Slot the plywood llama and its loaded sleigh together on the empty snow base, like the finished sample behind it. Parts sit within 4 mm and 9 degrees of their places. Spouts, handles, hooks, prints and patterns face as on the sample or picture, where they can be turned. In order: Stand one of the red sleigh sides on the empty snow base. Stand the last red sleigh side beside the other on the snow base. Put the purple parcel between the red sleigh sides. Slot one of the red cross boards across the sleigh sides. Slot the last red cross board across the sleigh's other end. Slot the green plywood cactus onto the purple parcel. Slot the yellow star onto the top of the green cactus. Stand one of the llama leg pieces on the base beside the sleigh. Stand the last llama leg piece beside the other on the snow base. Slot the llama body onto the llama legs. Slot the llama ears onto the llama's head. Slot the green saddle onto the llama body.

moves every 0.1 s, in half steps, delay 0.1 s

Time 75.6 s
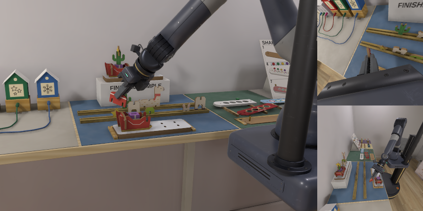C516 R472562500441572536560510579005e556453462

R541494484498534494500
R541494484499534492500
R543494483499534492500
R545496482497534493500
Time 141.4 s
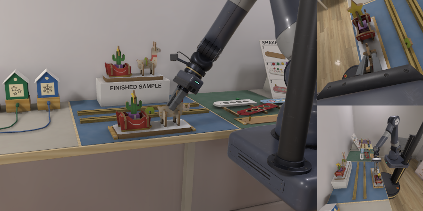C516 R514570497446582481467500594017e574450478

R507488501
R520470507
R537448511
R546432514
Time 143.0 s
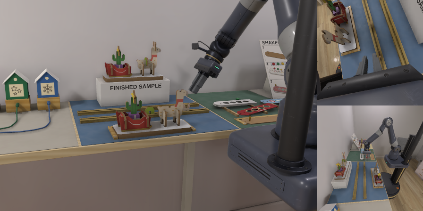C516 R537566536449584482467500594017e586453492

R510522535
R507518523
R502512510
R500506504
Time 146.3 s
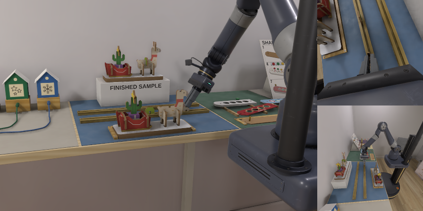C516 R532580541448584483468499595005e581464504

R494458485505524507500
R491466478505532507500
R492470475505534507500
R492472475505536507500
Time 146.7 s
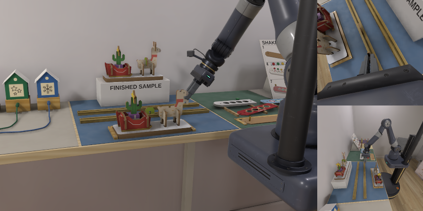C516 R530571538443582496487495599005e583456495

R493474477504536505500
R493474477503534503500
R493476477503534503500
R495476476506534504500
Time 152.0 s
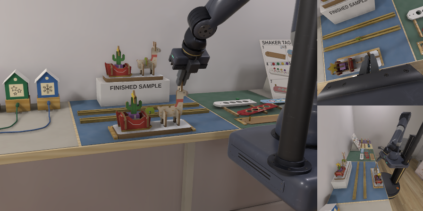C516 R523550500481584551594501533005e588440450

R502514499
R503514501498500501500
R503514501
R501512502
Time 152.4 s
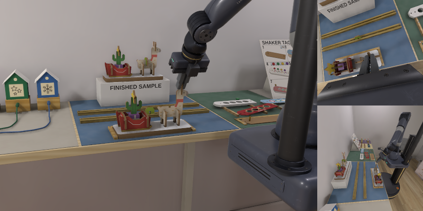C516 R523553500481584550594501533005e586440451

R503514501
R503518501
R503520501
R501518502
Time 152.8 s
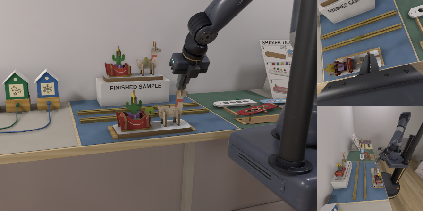C516 R523553501480584551594502534005e585440452

R501510502
R502502499
R502500499
hold
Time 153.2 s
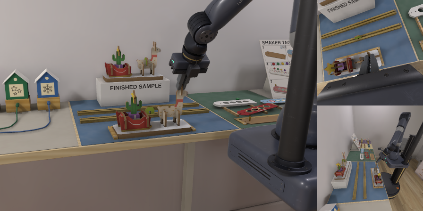C516 R523553500481584550594502534005e586440451

hold
R501500502500500500511
hold
hold
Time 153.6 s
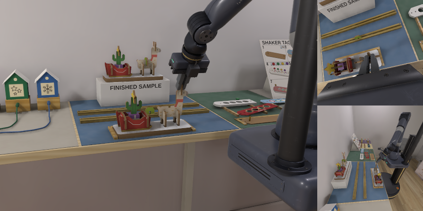C516 R523553500481584550594501534011e586440451

hold
R502488499
R503468501
R499460509503496503500
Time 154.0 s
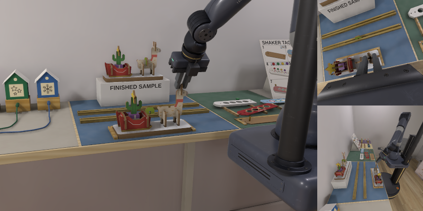C516 R523552500481584550594501534016e586440451

R494468522509486507500
R486482534514478507500
R484496541515472505500
R484504541515470505500
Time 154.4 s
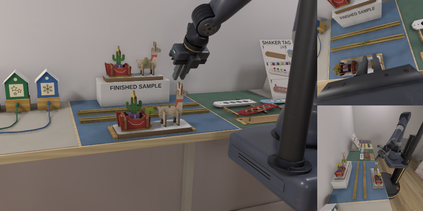C516 R520546506471579553589502545016e591439450

R483508539512468504500
R484508536510466503500
R486508536510466503500
R487510533507466501500
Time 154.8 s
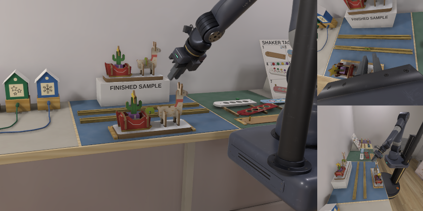C516 R516548515456574551575499566016e588440454

R486510529504466500500
R486508529504466500500
R488510529502466499500
R489512526502466499500
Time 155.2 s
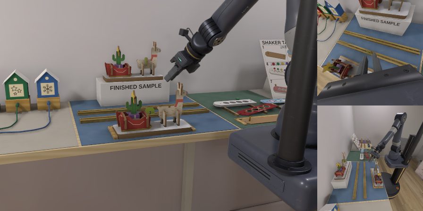C516 R513550521444572541556496583016e585442461

R490514523501464497500
R489514522499464498500
R490516519499466496500
R490518519500466496500
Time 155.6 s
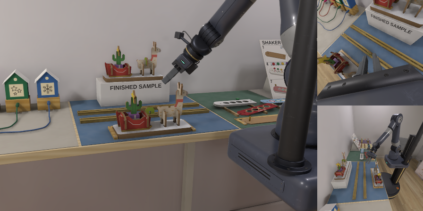C516 R510554527436573524531495595016e582445470

R490518517499466496500
R491520514498466494500
R493522514499466492500
R494524511499468492500
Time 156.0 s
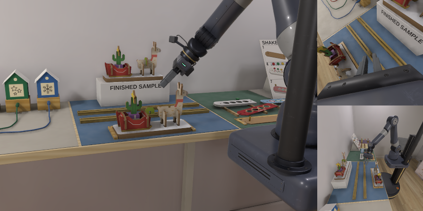C516 R507558530436576507505495600016e578449480

R494526507497468493500
R493528505496468491500
R493532503498468490500
R496530500499472492500
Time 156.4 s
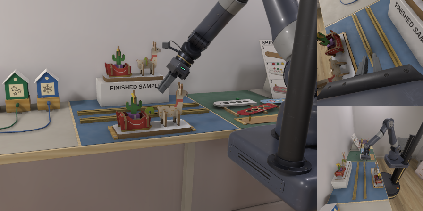C516 R505565532442581490480498598016e574456489

R497522497498482494500
R497514497499492496500
R499508498499496498500
hold
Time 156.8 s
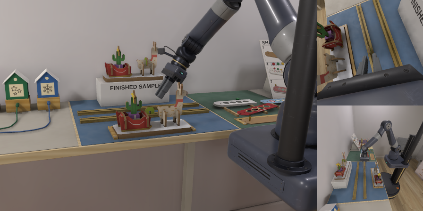C516 R504570532447583482468500595016e570461494

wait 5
R501498497
hold
hold
hold
R493514492
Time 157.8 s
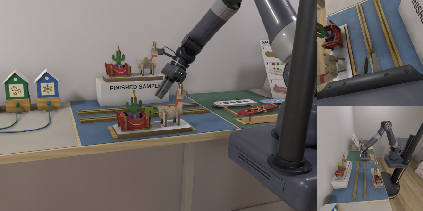C516 R504570532447583482468500595016e569461494

R482528488
R478534489
R479534491
R484528491
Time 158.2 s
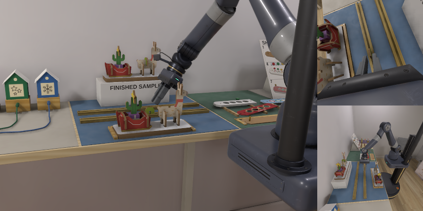C516 R500576530447583482468500595016e566464496

R489520494
R495508498
hold
hold
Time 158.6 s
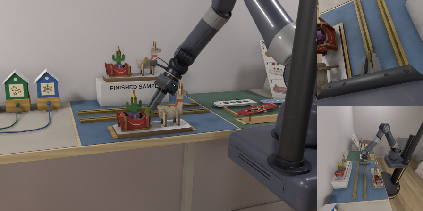C516 R498580529447583482468500595016e563467497

R502498499500500500484
hold
hold
hold
R502494499
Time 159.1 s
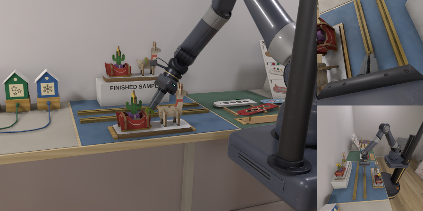C516 R498580529447583482468500595005e563467497

R504472499
R504448499
R505434496
R503430492501502502500
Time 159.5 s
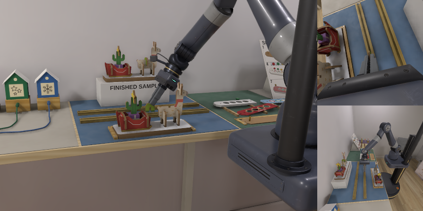C516 R498574529447583482468500595005e565464495

R503440492500514506500
R501454493503528512500
R502462495503532514500
R503464492501534513500
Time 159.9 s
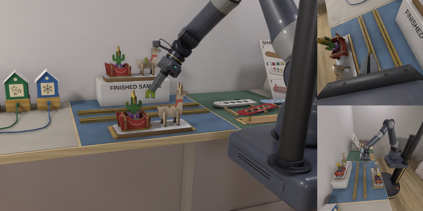C516 R498562527442580489478498598005e570456487

R505468491500534511500
R504470490502534510500
R506472487501534508500
R509476484499536509500
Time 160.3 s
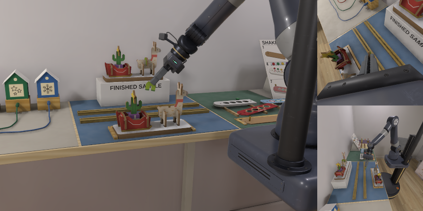C516 R499554526434575505504496600005e575449478

R512478480499536509500
R511482478499534507500
R512486476498534505500
R514492477497534503500
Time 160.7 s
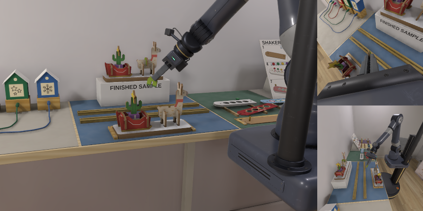C516 R501550522433571523531499595005e579445469

R516496474496534501500
R516498474496534501500
R517500472494536500500
R519504471493536499500
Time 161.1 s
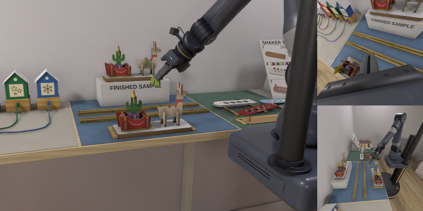C516 R504549516440571538555502583005e582442461

R518506469495534498500
R520508468494534496500
R520508468491534495500
R521508466491534493500
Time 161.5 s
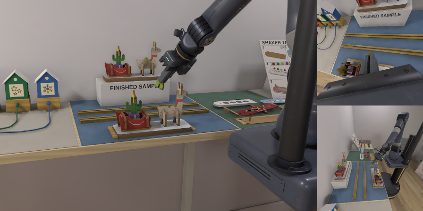C516 R508550509453574549576505565005e582441456

R521510466491532493500
R522512463490532491500
R521518461489530489500
R520522464489524489500
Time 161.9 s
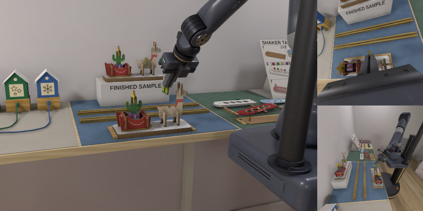C516 R512552501471580553590504544005e581441453

R513522478493514494500
R506518493
R502512499
R503506501
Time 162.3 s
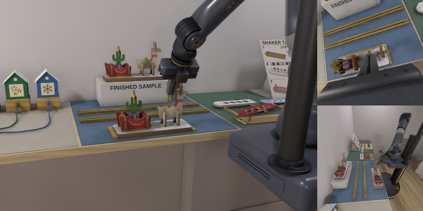C516 R515557496481583552594501533005e577442452

R503502501
hold
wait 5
R501500502
hold
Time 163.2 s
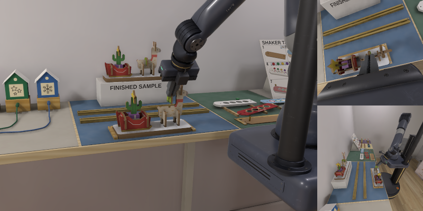C516 R515558496481583552594501533005e576443452

hold
hold
R502506499
R501512497501500502500
R501508497
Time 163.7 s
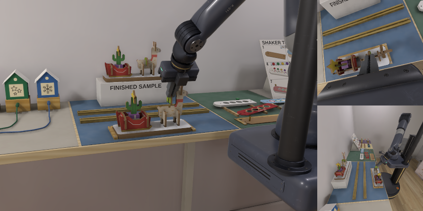C516 R514559496481583552594501533005e575443453

R502502499
hold
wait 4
R503500501502500499500
R503502501
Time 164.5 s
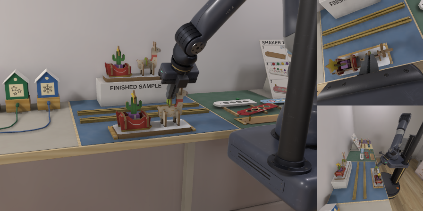C516 R514560496480583552594502533005e574443453

R502506499
R502508499
R503514501
R503520501
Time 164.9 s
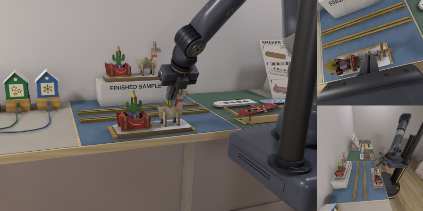C516 R514561496481583553594501533005e573444453

R502524499
R503524501
R503520501499500498500
R503514501
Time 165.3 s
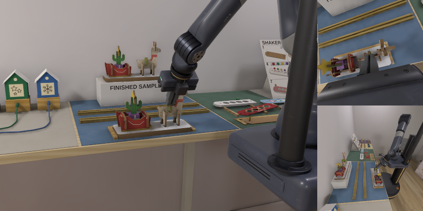C516 R514566496481583553594501533005e568446454

R503514501
R501518504
hold
hold
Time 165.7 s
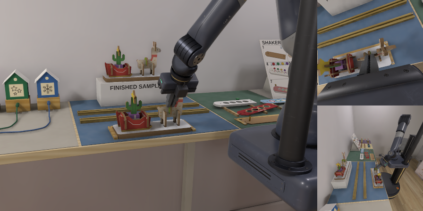C516 R514567496481582554594501533005e567446454

R503510501
R503502501
R503500501
hold
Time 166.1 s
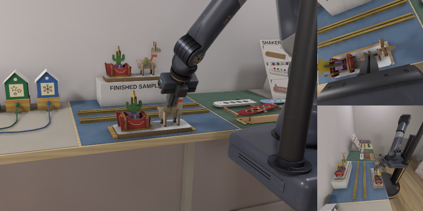C516 R514567496481582553594501533005e567446454

R503500501498500501500
hold
hold
R503500501500500500510
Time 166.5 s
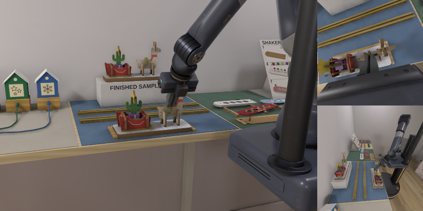C516 R514567496481583552594501533005e568446455

hold
hold
hold
R502496499
